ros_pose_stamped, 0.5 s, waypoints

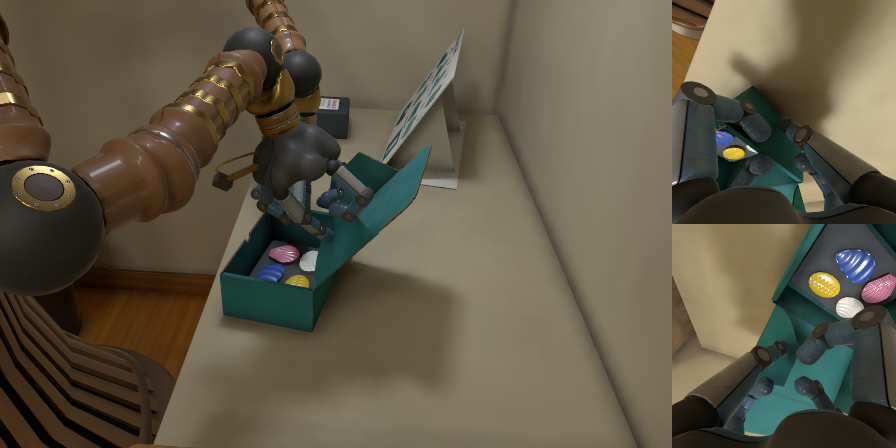R 526 -362 170, 33 -16 -93, 71 69 13, 15, tips 0 0 178, 34 0 132, 0 34 132, -34 0 132. L 566 -131 46, -2 -20 -98, 39 90 -19, 14, tips 0 0 179, 34 0 132, 0 -34 129, -34 0 132. Base. Camera 251 -1121 689, 30 79 -53, 94 -34 3
right_pose: {position: {x: 0.5259, y: -0.3619, z: 0.1698}, orientation: {x: 0.394, y: 0.900, z: -0.010, w: 0.186}}
right_gripper: {position: 0.0146}
right_thumb: {thumb_x: 0.0000, thumb_y: 0.0001, thumb_z: 0.1783}
right_index: {index_x: 0.0338, index_y: 0.0000, index_z: 0.1324}
right_middle: {middle_x: -0.0003, middle_y: 0.0343, middle_z: 0.1322}
right_ring: {ring_x: -0.0338, ring_y: 0.0003, ring_z: 0.1317}
left_pose: {position: {x: 0.5658, y: -0.1312, z: 0.0462}, orientation: {x: 0.200, y: 0.974, z: -0.102, w: 0.012}}
left_gripper: {position: 0.0142}
left_thumb: {thumb_x: 0.0000, thumb_y: -0.0003, thumb_z: 0.1790}
left_index: {index_x: 0.0338, index_y: 0.0000, index_z: 0.1316}
left_middle: {middle_x: 0.0000, middle_y: -0.0341, middle_z: 0.1286}
left_ring: {ring_x: -0.0344, ring_y: 0.0001, ring_z: 0.1321}
base: {forward: 0.0000, left: 0.0000, turn_left: 0.000}

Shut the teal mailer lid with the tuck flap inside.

right_pose: {position: {x: 0.4436, y: -0.3897, z: 0.1960}, orientation: {x: 0.443, y: 0.889, z: -0.012, w: 0.112}}
right_gripper: {position: 0.0153}
right_thumb: {thumb_x: 0.0000, thumb_y: -0.0010, thumb_z: 0.1788}
right_index: {index_x: 0.0345, index_y: 0.0002, index_z: 0.1330}
right_middle: {middle_x: 0.0004, middle_y: 0.0340, middle_z: 0.1320}
right_ring: {ring_x: -0.0339, ring_y: 0.0004, ring_z: 0.1319}
left_pose: {position: {x: 0.5657, y: -0.1287, z: 0.0325}, orientation: {x: 0.200, y: 0.976, z: -0.085, w: 0.014}}
left_gripper: {position: 0.0214}
left_index: {index_x: 0.0338, index_y: 0.0000, index_z: 0.1317}
left_middle: {middle_x: -0.0009, middle_y: -0.0405, middle_z: 0.1447}
left_ring: {ring_x: -0.0344, ring_y: -0.0001, ring_z: 0.1323}
base: {forward: -0.0001, left: 0.0001, turn_left: 0.000}
